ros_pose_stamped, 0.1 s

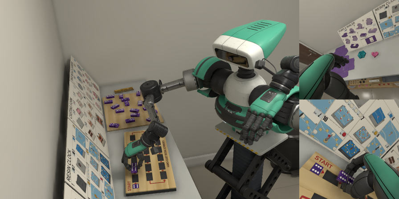R 528 -151 68, 1 -13 -99, 85 -52 7, 21, tips 15 27 124, 23 63 126, 6 63 125, -10 43 56, -22 42 51. L 341 332 419, 3 -1 -100, -100 -1 -3, 96, tips 15 12 123, 21 -106 124, 4 -106 125, -13 -107 122, -28 -104 102. Base. Camera 1042 888 992, -46 -76 -46, -84 54 -7
right_pose: {position: {x: 0.5283, y: -0.1506, z: 0.0675}, orientation: {x: 0.870, y: 0.488, z: -0.029, w: 0.058}}
right_gripper: {position: 0.0214}
right_thumb: {thumb_x: 0.0149, thumb_y: 0.0268, thumb_z: 0.1245}
right_index: {index_x: 0.0233, index_y: 0.0631, index_z: 0.1255}
right_middle: {middle_x: 0.0064, middle_y: 0.0634, middle_z: 0.1255}
right_ring: {ring_x: -0.0100, ring_y: 0.0426, ring_z: 0.0560}
right_little: {little_x: -0.0218, little_y: 0.0419, little_z: 0.0509}
left_pose: {position: {x: 0.3408, y: 0.3324, z: 0.4187}, orientation: {x: -0.710, y: 0.704, z: -0.013, w: 0.009}}
left_gripper: {position: 0.0960}
left_thumb: {thumb_x: 0.0151, thumb_y: 0.0120, thumb_z: 0.1231}
left_index: {index_x: 0.0211, index_y: -0.1057, index_z: 0.1242}
left_middle: {middle_x: 0.0040, middle_y: -0.1062, middle_z: 0.1253}
left_ring: {ring_x: -0.0125, ring_y: -0.1069, ring_z: 0.1215}
left_little: {little_x: -0.0281, little_y: -0.1044, little_z: 0.1022}
base: {forward: 0.0000, left: 0.0000, turn_left: 0.000}

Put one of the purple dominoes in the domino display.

right_pose: {position: {x: 0.5351, y: -0.1312, z: 0.0594}, orientation: {x: 0.859, y: 0.507, z: -0.028, w: 0.064}}
right_gripper: {position: 0.0062}
right_thumb: {thumb_x: 0.0160, thumb_y: 0.0406, thumb_z: 0.1209}
right_index: {index_x: 0.0222, index_y: 0.0556, index_z: 0.1234}
right_middle: {middle_x: 0.0061, middle_y: 0.0569, middle_z: 0.1231}
right_ring: {ring_x: -0.0105, ring_y: 0.0422, ring_z: 0.0564}
right_little: {little_x: -0.0215, little_y: 0.0419, little_z: 0.0509}
left_pose: {position: {x: 0.3405, y: 0.3319, z: 0.4189}, orientation: {x: -0.710, y: 0.704, z: -0.013, w: 0.009}}
base: {forward: 0.0001, left: 0.0001, turn_left: 0.001}
